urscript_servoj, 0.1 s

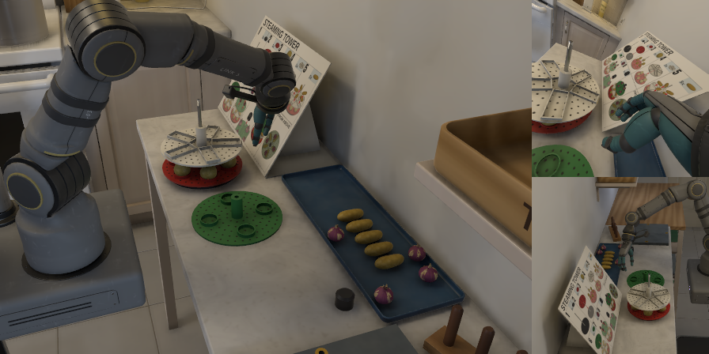R joints 40 26 52 102 22 47 -60, 469 143 140, -19 13 -97, 54 84 1, 41, tips 13 13 105, 18 66 106, 3 66 106. Torso joints 524. Base. Camera 144 -779 639, 29 80 -53, 94 -34 1
servoj([0.6994, 0.4487, 0.9088, 1.7875, 0.3922, 0.8178, -1.0484])
rq_move(127)
set_thumb([0.013, 0.013, 0.105])
set_index([0.018, 0.066, 0.106])
set_middle([0.003, 0.066, 0.106])
set_torso([0.524])
set_base([0.000, 0.000, 0.0000])

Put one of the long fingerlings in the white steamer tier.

servoj([0.6840, 0.5863, 0.8551, 1.6231, 0.2563, 0.9032, -1.2166])
set_base([0.000, 0.000, -0.0005])
